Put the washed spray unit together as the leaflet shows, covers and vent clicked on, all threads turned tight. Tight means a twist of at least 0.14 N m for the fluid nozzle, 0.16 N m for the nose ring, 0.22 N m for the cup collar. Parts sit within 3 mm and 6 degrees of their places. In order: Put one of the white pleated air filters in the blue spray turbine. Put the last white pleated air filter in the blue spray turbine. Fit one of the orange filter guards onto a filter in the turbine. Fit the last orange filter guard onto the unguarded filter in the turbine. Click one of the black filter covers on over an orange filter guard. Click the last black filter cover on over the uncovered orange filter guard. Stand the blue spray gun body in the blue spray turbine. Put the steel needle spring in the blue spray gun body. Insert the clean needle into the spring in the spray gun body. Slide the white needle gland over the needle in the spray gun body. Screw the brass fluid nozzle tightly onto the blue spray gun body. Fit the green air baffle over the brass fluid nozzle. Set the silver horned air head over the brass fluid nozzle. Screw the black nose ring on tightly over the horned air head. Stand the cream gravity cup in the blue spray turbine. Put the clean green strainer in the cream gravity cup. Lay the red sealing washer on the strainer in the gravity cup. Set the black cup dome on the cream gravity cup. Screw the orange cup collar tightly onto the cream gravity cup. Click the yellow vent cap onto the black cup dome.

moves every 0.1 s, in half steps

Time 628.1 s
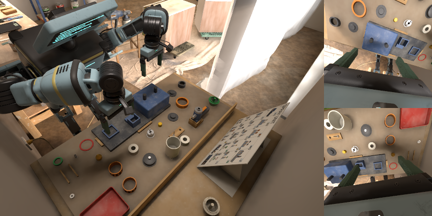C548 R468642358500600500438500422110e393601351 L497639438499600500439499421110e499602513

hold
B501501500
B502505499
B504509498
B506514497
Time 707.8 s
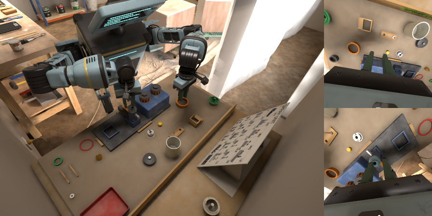C548 R470664398500600500404500471026e395613385 L534657407500600500432500427025e548613482

R450488426500532500500e443498498 L492528479
R446486418500534500500 L493532475
R444488417500536500500 L493538473
R444488419500536500503 L491540471
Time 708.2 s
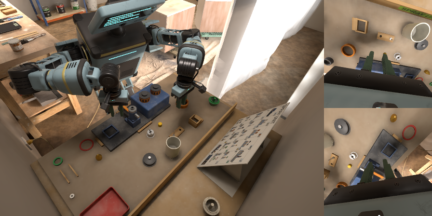C548 R458661381500600500400500497032e383614385 L532665401500600500432500427025e546617478

R444488419500538500500 L490542469
R444486419500538500500e460502505 L490542469
R444486419498536500500e465500506 L490544469e477520474
R444488419498536500500e472502505 L490542469e477518474
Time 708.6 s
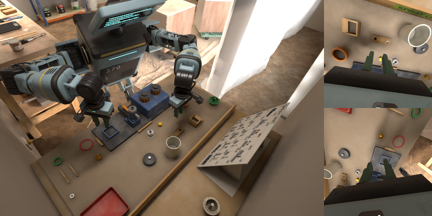C548 R446658363500600500403500525032e374616386 L530674395500600500431500427025e541622472

R444488419500538500500e478506502 L491538471
R444488419500538500504e484500503 L493538473
R444488419500536500500e490500502 L493536475
R447486420498536500504 L494530479
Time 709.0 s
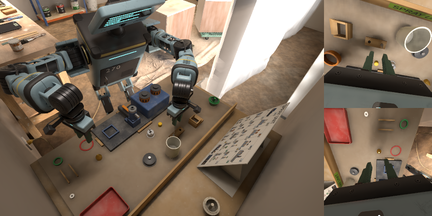C548 R433656346500600501414500551037e370616386 L528682389500600500431500427025e536627467

R452490427498532500500 L493524483
R458492437500528500500 L495518485
R467494453500522500500 L498514490
R478494467498516502500 L499510492
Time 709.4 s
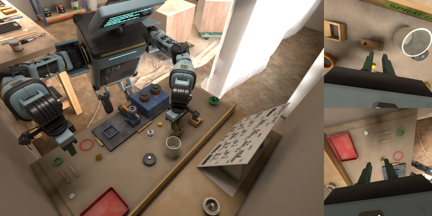C548 R425654333500600501425500567037e371617386 L528686386500600500431500427025e532630464

R489496484498508502500
L500502498
hold
hold
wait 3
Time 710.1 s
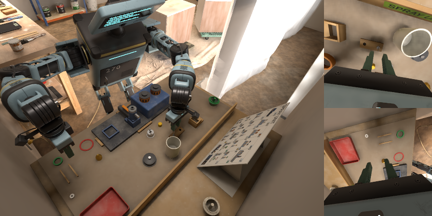C548 R424654332500600500427500568037e372617386 L527686386500600500432500427025e531630463

L496516501
L494534501
L496544501
L500544500
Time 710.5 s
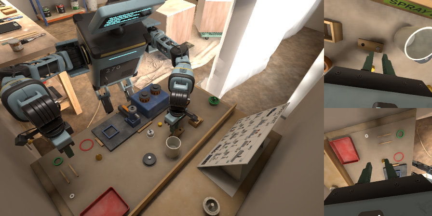C548 R424654332500600500427500568037e372617386 L527692386500600500432500427025e532633463

L500538500
L500530500
L500514500
L500506500
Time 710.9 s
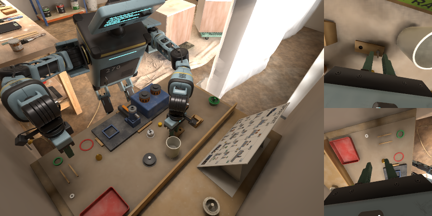C548 R424654332500600500427500568037e372617386 L527698386500600500431500427025e532637463

L500500500
L500500500500500502475
hold
hold
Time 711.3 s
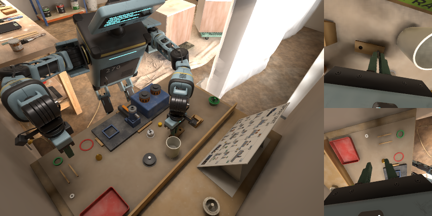C548 R424654332500600500427500568037e372617386 L527698386500600500432500427005e532637463

hold
hold
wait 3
L500482500
L496462501500498500500
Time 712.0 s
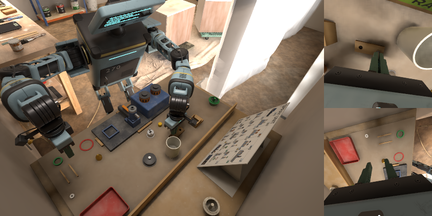C548 R424654332500600500427500568037e372617386 L527697386500600500431500427003e532636463

L479442508500494500500e501458504
L458434516500490500500
L437432522500486500500
L420440527502482500500
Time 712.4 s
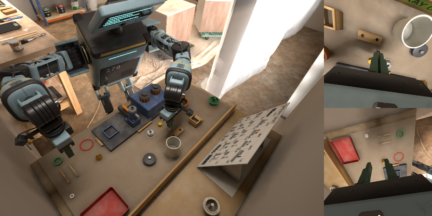C548 R424654332500600500427500568037e372616386 L518684389500600500437500423003e533627465

L412442528500480500500
L412444528500480500500
L414444528500480500500e478456502
L414444528500480502500e471454499
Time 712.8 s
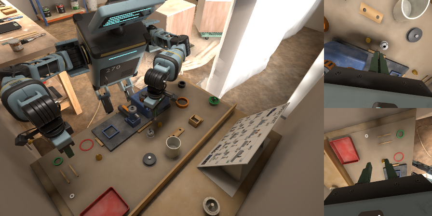C548 R424654332500600500427500568037e372616386 L499671395500600500449500414003e530618466

L414442530500480502500
L416446528502482500500
L420456527502482500500
L427474524500482500500
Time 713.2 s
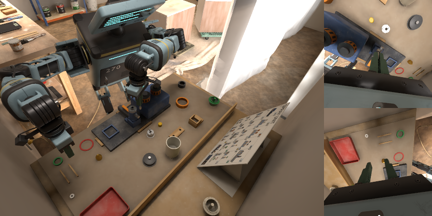C548 R424654332500600500427500568037e372616386 L481659401500600500462500408003e523610465

L446494518500486500500
L465508510500492502500
L483510505500496502500
hold
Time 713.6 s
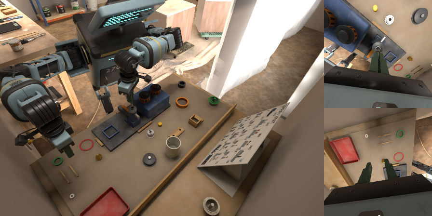C548 R424654332500600500427500568037e372617386 L473660403500600500469500405003e520609464

hold
hold
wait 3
L506504499
L510510498
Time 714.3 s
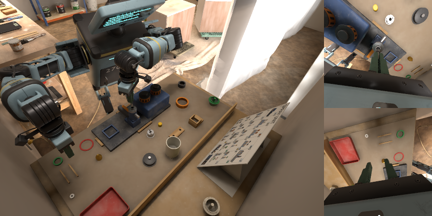C548 R424654332500600500427500568037e372616386 L473660403500600500469500405003e520610464

L508514499
L504514499
L500512500
L500510502e500496502
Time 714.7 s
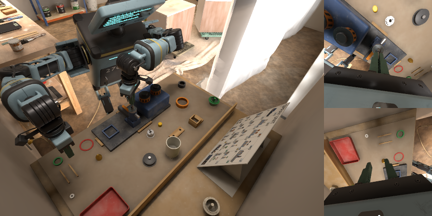C548 R424654332500600500427500568037e372616386 L474662403500600500469500405003e521611464

L500512502
hold
hold
hold
hold
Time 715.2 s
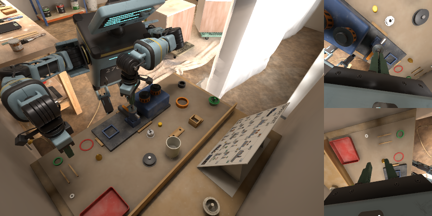C548 R424654332500600500427500568037e372617386 L474662403500600500469500405003e521610465

hold
hold
L500502500
L498494500
L498486500
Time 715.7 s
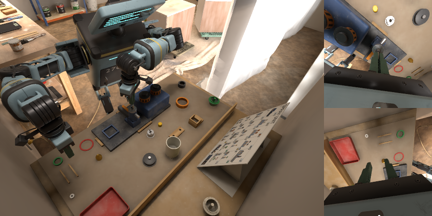C548 R424654332500600500427500568037e372617386 L474661403500600500469500405003e521610464

L500484502
L500490502
L500496500
hold
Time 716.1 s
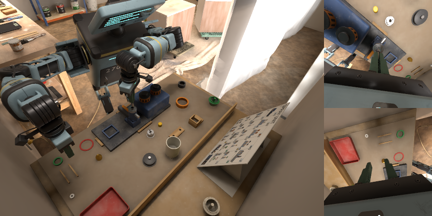C548 R424654332500600500427500568037e372617386 L474660403500600500469500405003e520609465

hold
hold
hold
hold
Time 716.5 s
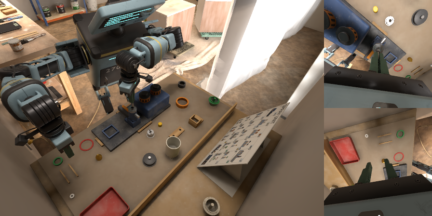C548 R424654332500600500427500568037e372617386 L474659403500600500469500405003e520609465

L498508498
L494516499
L496518501
L500516500
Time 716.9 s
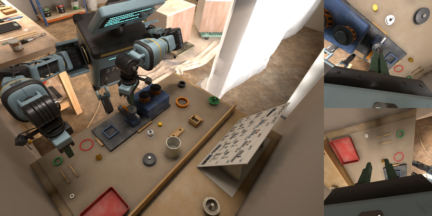C548 R424654332500600500427500568037e372617386 L473662403500600500469500405003e520610464

L500510500
L500506500
hold
hold
